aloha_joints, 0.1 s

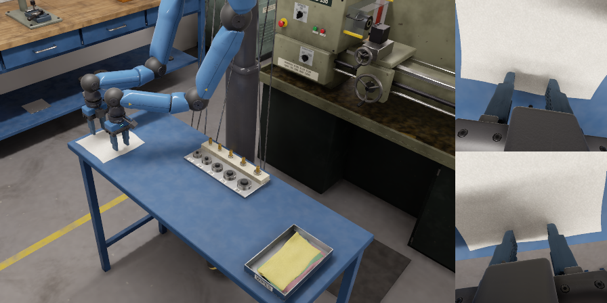R joints -7 16 88 0 -102 -94, 560 -158 30, 0 0 -100, 98 20 0, 44. L joints -27 19 84 -1 -101 -52, 529 3 31, 0 0 -100, -98 -20 0, 44. Torso joints 739. Base. Camera 1084 1490 1141, -48 -65 -59, -81 58 3
[-0.468, 0.330, 1.463, -0.010, -1.768, -0.907, 0.47, -0.127, 0.284, 1.529, -0.002, -1.787, -1.641, 0.47, 0.739, 0.000, 0.000, 0.000]

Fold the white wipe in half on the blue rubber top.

[-0.468, 0.330, 1.453, -0.009, -1.759, -0.915, 0.47, -0.126, 0.283, 1.523, -0.002, -1.779, -1.642, 0.47, 0.739, 0.000, 0.000, 0.000]
